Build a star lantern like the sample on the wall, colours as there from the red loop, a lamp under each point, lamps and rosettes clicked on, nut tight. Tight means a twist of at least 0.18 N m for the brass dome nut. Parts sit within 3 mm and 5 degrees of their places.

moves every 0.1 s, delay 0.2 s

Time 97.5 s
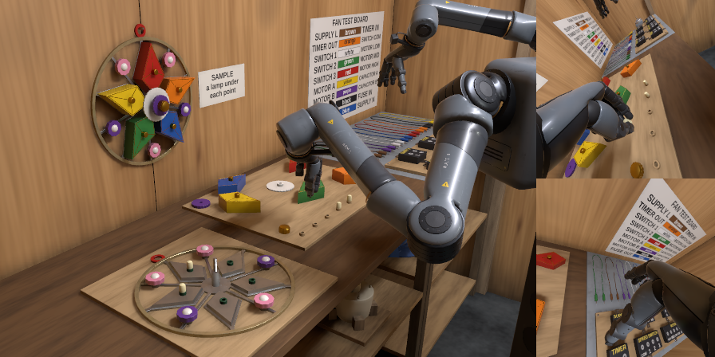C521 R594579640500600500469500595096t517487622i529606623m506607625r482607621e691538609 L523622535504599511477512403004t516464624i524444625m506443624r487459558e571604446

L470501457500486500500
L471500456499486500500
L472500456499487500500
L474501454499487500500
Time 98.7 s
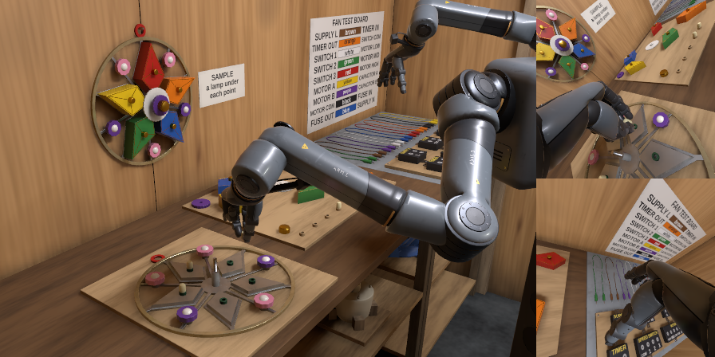C521 R593579640500600500469500595096t517487622i529606623m506607625r482607621e691538609 L486622477497599511538512408004t516464624i524444625m506443624r487458557e579599439

L491520459499488500500
L493526468499489500500
L496525482500492500500
L499520493
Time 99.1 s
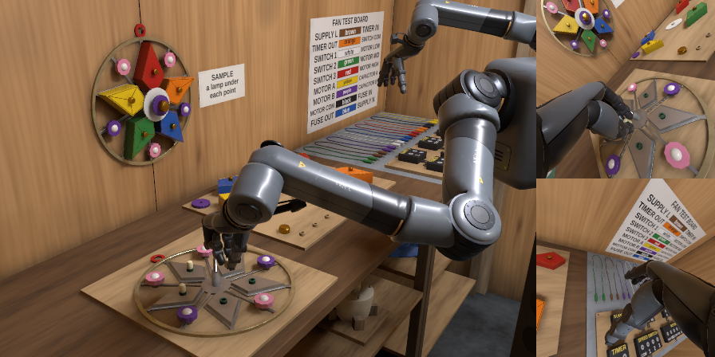C521 R594579640500600500469500595096t517487622i529606623m506607625r482607621e691538609 L479627457494599510555511418004t516464624i524444625m506443624r487458557e579599438

L500511499499498500500
L500503500499499500500
hold
hold
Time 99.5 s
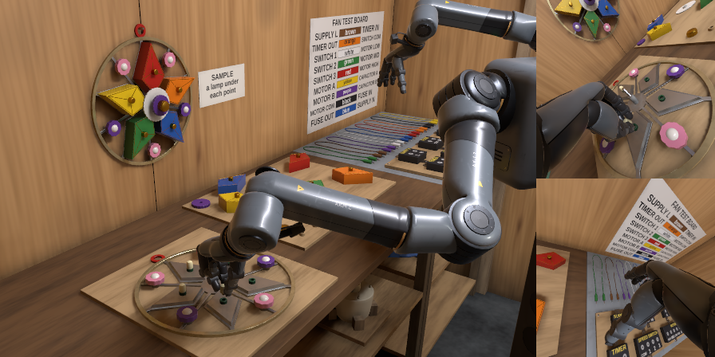C521 R593579640500600500469500595096t517487622i529606623m506607625r482607621e691538609 L478635452494599510561511422004t516464624i524444625m506443624r487458557e580601440

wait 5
L500503501
L500507501499500500500
L500509500
L500508500
